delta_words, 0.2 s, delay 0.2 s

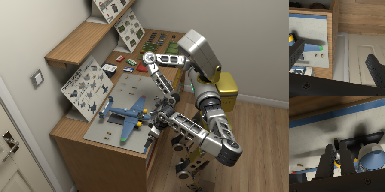R 20 1166 1111, -61 77 19, -29 0 -96, 12. L 9 957 751, -30 94 16, -47 0 -88, 110. Base. Camera 1228, -2 67 74, 100 3 0

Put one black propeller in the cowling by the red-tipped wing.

R left 3 away 1 tipaway 0 close 11 B500500500
